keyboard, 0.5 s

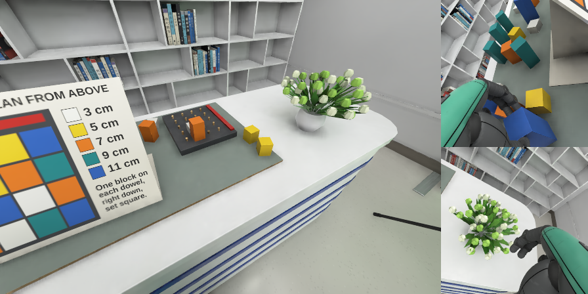R 467 -16 334, -1 100 -1, -20 1 98, 63, tips 15 8 125, 24 86 126, 6 85 125, -10 40 66, -21 39 59. L -714 266 161, 0 100 0, -52 0 -86, 37, tips 15 -21 124, 24 -73 125, 6 -73 125, -10 -40 66, -21 -39 59. Base. Head 0 22. Camera 386, 0 66 75, 100 0 0

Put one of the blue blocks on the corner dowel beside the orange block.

L> d1 r35 w4 q3 x18 thumb 2 -21 -9 index -1 14 -3 middle 0 12 -5 ring 0 0 -4 little 1 -1 -3
